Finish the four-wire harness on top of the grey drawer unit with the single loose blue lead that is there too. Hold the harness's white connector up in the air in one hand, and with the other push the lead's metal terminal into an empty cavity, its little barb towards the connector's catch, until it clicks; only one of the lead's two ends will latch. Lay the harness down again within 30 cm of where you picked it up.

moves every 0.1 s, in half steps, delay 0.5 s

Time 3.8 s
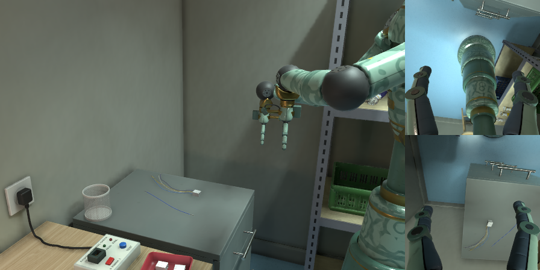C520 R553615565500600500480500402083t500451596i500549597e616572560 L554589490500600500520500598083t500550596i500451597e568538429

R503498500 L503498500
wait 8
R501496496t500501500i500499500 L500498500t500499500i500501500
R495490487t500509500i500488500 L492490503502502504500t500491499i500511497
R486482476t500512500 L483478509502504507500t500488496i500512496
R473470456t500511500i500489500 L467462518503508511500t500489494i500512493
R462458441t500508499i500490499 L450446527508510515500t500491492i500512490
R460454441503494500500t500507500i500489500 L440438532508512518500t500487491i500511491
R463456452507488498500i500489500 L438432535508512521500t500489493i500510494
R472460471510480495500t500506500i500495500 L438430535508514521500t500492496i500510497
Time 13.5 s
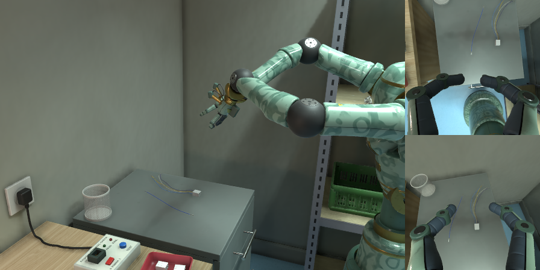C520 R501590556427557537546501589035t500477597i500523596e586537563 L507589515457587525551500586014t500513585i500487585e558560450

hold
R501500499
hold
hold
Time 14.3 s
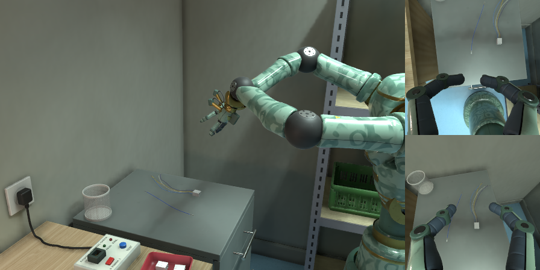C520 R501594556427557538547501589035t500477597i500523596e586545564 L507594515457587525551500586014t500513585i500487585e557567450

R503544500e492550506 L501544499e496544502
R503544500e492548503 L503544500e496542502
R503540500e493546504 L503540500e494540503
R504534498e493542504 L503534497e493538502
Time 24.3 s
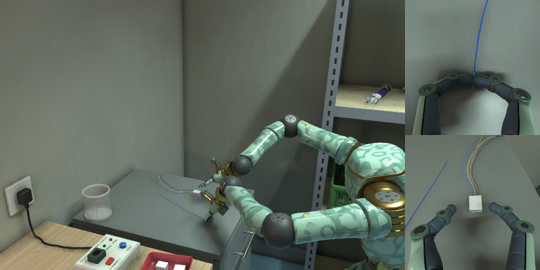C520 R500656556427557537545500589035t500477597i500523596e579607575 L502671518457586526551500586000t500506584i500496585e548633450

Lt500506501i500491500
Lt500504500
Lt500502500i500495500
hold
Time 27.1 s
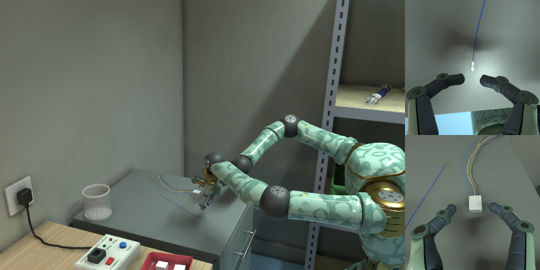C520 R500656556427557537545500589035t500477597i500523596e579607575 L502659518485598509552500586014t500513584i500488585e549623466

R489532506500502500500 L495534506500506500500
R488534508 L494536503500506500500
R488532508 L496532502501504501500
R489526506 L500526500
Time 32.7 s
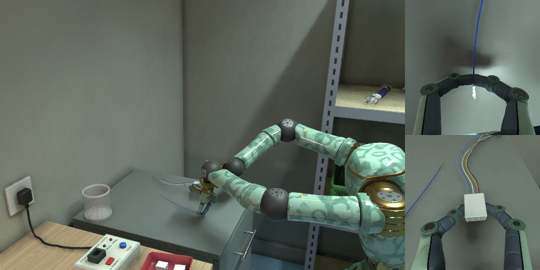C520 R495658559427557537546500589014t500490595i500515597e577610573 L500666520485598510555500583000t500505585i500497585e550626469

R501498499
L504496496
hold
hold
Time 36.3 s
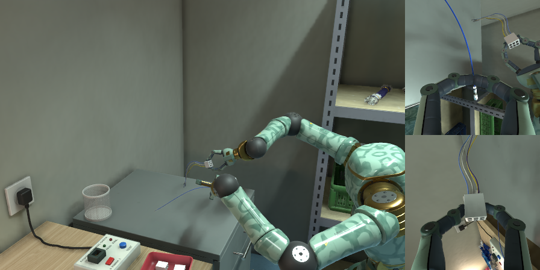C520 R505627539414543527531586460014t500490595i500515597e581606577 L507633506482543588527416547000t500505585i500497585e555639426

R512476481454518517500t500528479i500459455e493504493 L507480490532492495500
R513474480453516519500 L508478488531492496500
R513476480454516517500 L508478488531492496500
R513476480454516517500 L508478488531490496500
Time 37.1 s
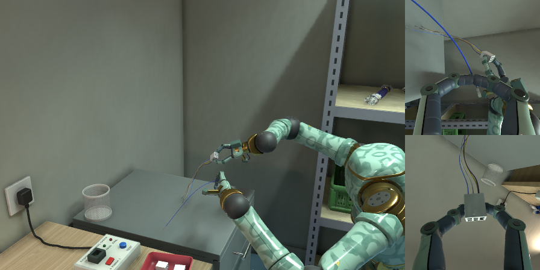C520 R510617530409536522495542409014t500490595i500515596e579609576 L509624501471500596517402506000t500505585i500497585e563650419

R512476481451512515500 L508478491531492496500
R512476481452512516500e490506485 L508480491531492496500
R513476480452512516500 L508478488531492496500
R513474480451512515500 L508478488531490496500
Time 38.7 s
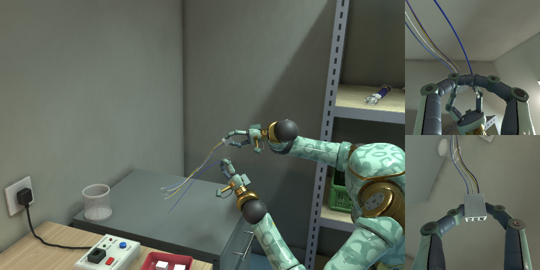C520 R519597512403521510477411460014t500490595i500515596e569619562 L512605497448438559513426434000t500505585i500497585e566661426

R503498500
R501498501
hold
hold
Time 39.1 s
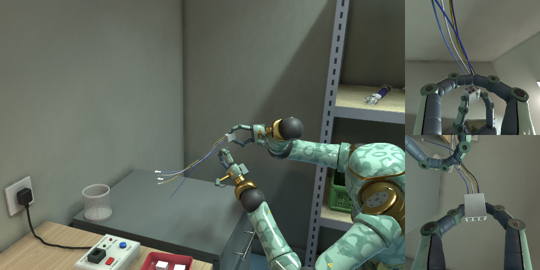C520 R521593509402518509481403485014t500490595i500515596e568621557 L511600501448438559513426434000t500505585i500497585e562656427

hold
Rt500528480i500460454 L501496501
R504498501 L503496503
hold
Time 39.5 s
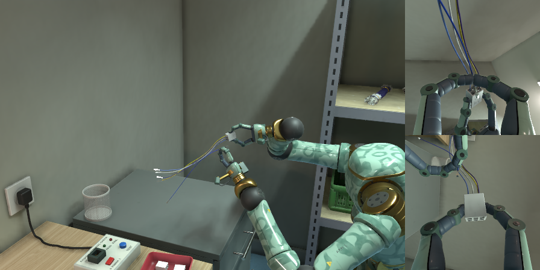C520 R521593509402517509482403487014t500490595i500515596e568621557 L511600502448438559513426434000t500505585i500497585e561655428

hold
Rt500530478i500461455
Ri500461457
hold
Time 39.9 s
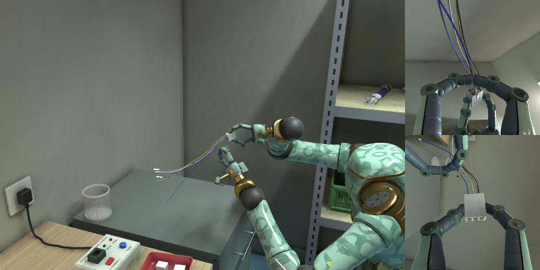C520 R521593509402517509482403486014t500490596i500514596e568621557 L511600502448438559513426434000t500505585i500497585e561655428

hold
hold
hold
Rt500531476i500462459
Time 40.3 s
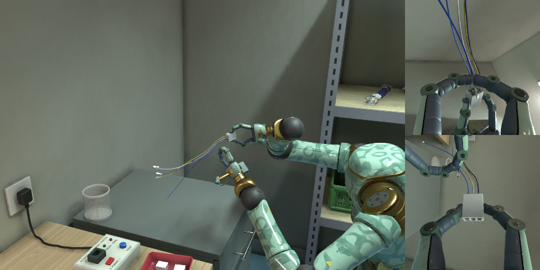C520 R521593509402517509482403486014t500488596i500513595e568621557 L511600502448438559513426434000t500505585i500497585e561655428

hold
hold
hold
hold
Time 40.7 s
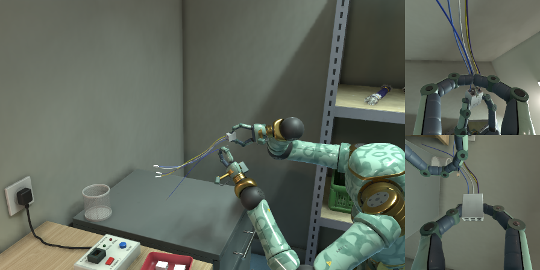C520 R521593509402517509482403486014t500488596i500513595e568621557 L511600502448438559513426434000t500505585i500497585e561655428

hold
hold
hold
hold
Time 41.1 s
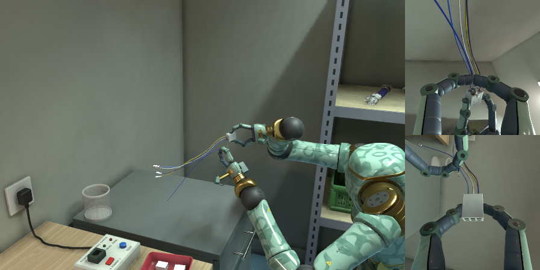C520 R521593509402517509482403486014t500488596i500513595e568621557 L511600502448438559513426434000t500505585i500497585e561655428

hold
hold
hold
hold
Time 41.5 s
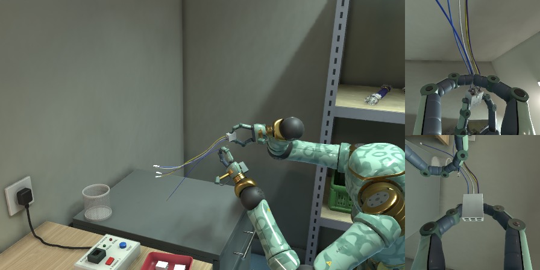C520 R521593509402517509482403486014t500488596i500513595e568621557 L511600502448438559513426434000t500505585i500497585e561655428

L501496501499498501500
L500494503497492500500
Ri500461460 L502492504496486502500
L502492504494482503500
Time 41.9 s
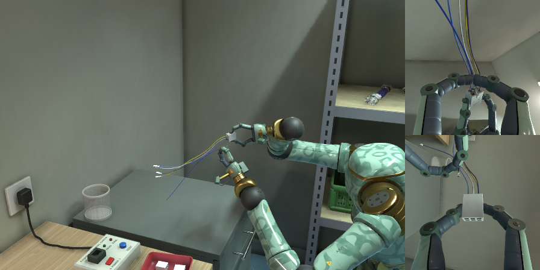C520 R521593509402517509482403486014t500488596i500513595e568621557 L511600502448438559513426434000t500505585i500497585e561655428

L500492506493478502500
L499492504492476503500
L499490504492476503500
L500490506493478502500
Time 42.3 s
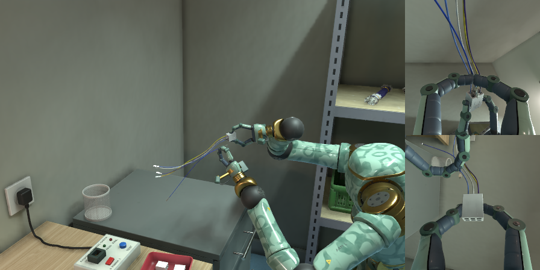C520 R521593509402517509482403486014t500488596i500513595e568621557 L511599502445439557517425436000t500505585i500497585e560652427

L504492507496484502500
L506494505497488500500
L507496504
Rt500532475i500461461 L506496503499498501500
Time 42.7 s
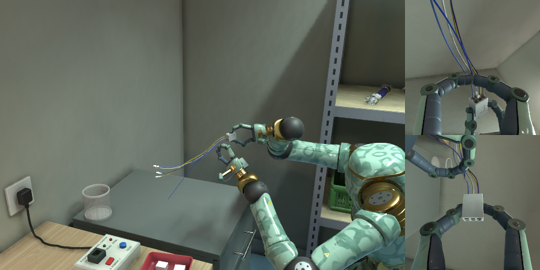C520 R521593509402517509482403486014t500488596i500513595e568621557 L510598503437441550529422445000t500505585i500497585e558647427

hold
hold
hold
hold
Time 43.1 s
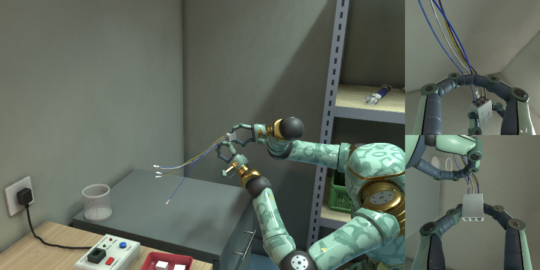C520 R521593509402517509482403486014t500488596i500513595e568621557 L510597504433442546534421450000t500505585i500497585e556645428

L506498503495502509500
L510496504491502516500
L509496503493502513500
hold
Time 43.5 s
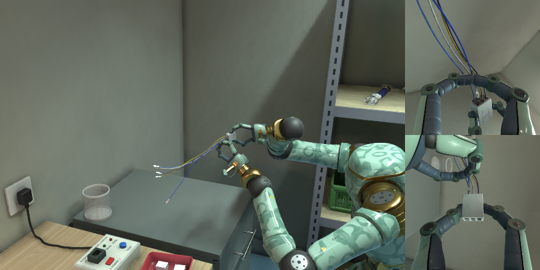C520 R521593509402517509482403486014t500488596i500513595e568621557 L510597504433442546535421450000t500505585i500497585e556645428

hold
L501496499
hold
L503496503
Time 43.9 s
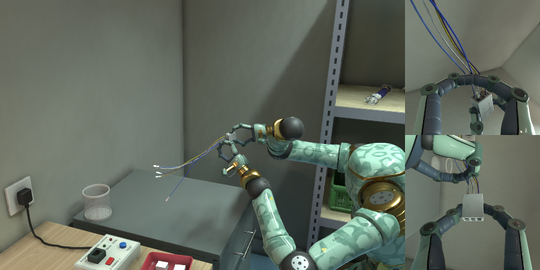C520 R521593509402517509482403486014t500488596i500513595e568621557 L511596505438439549540422453000t500505585i500497585e557646428

L506496503
L509496505
L510496504
L507498504
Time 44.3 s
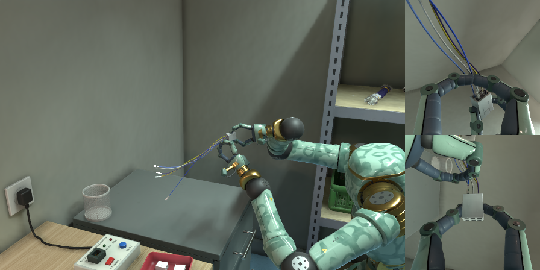C520 R521593509402517509482403486014t500488596i500513595e568621557 L511596504439438549541422453000t500505585i500497585e557646428

hold
L504498501
hold
hold
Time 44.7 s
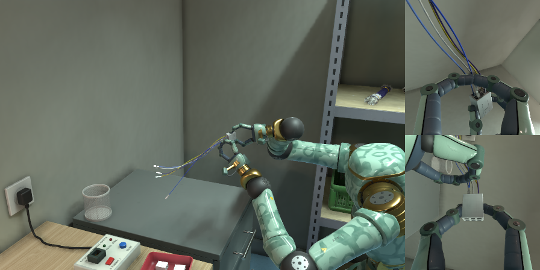C520 R521593509402517509482403486014t500488596i500513595e568621557 L512596505439438549541422453000t500505585i500497585e556646428

Rt500532474i500461463 L500498500
L497500497
L497500497
L497500497
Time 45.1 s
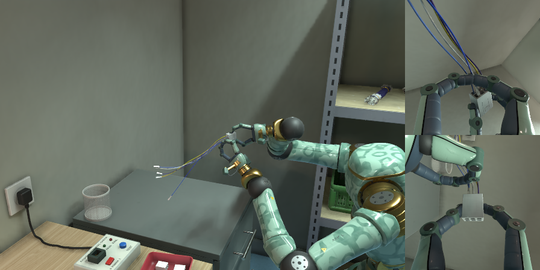C520 R521593509402517509482403486014t500488596i500513595e568621557 L512596505439438549541422453000t500505585i500497585e556646428

hold
hold
hold
hold
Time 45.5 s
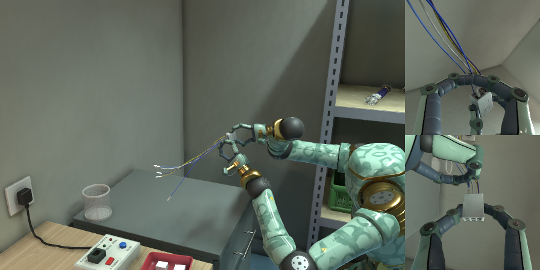C520 R521593509402517509482403486014t500488596i500513595e568621557 L512596505439438549541422453000t500505585i500497585e557646428

hold
L506498503
L507496504
L509496505
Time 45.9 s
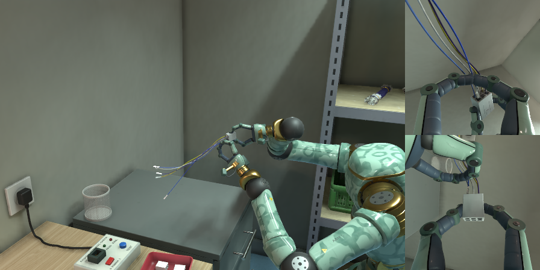C520 R521593509402517509482403486014t500488596i500513595e568621557 L511596504439438549541422453000t500505585i500497585e557646428

L509496505
L507496504
hold
L504498501
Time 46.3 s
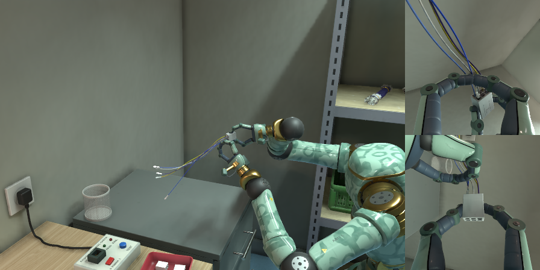C520 R521593509402517509482403486014t500488596i500513595e568621557 L512596505439438549541422453000t500505585i500497585e557646428

hold
hold
L506498503
L509498503
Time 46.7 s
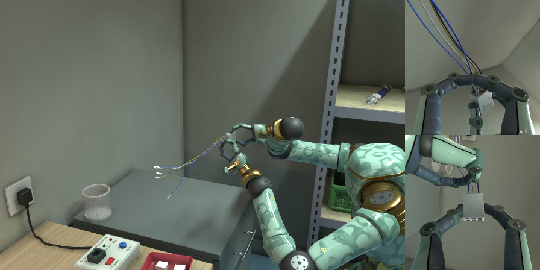C520 R521593509402517509482403486014t500488596i500513595e568621557 L513596505439438549541422453000t500505585i500497585e556646428

L510496504
L510496504
L510496504
L509498505
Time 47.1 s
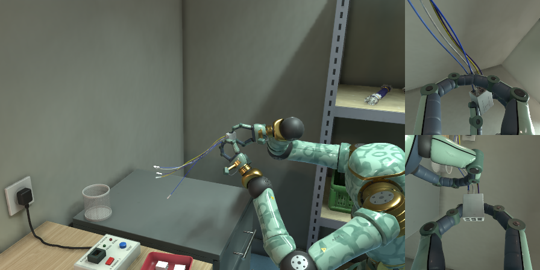C520 R521593509402517509482403486014t500488596i500513595e568621557 L513596505439438549541422453000t500505585i500497585e556646428

L509498505
L510496504
hold
L504498501
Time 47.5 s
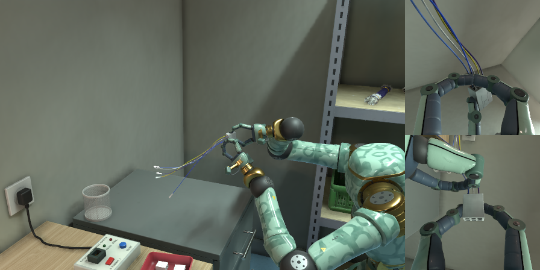C520 R521593509402517509482403486014t500488596i500513595e568621557 L514596506439438549541422453000t500505585i500497585e556646428

hold
hold
L500498500
L497498497
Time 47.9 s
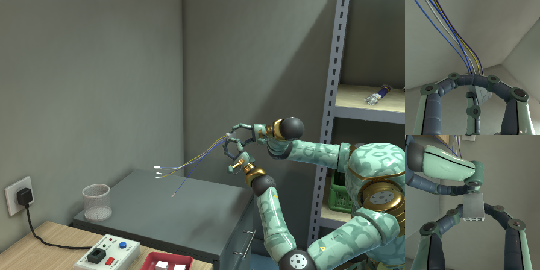C520 R521593509402517509482403486014t500489596i500513595e568621557 L516595507439438549541422453000t500505585i500497585e556645429

L496500496
L496500496
L496500499
L496498499
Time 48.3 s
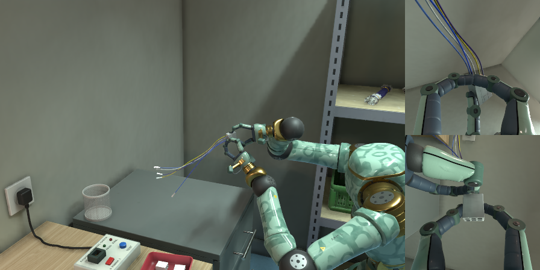C520 R521593509402517509482403486014t500489596i500513595e568621557 L516595507439438549541422453000t500505585i500497585e556646429

L499498499
L501498499
hold
hold
